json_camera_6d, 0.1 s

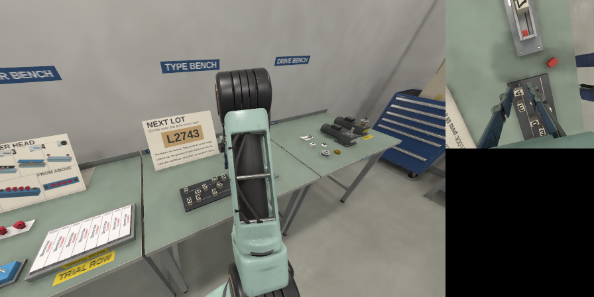R 32 105 785, 1 81 59, 42 53 -74, 36. Base. Camera 633, 0 -82 -58
{"arm": {"position": [0.032, 0.105, 0.785], "rotation": [0.909, -0.251, 0.332, 0.416, 0.530, -0.739], "gripper": 0.036}, "base": [0.000, 0.000, 0.000]}

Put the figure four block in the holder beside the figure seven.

{"arm": {"position": [0.009, 0.115, 0.788], "rotation": [0.909, -0.246, 0.335, 0.416, 0.531, -0.738], "gripper": 0.036}, "base": [0.000, 0.000, 0.000]}
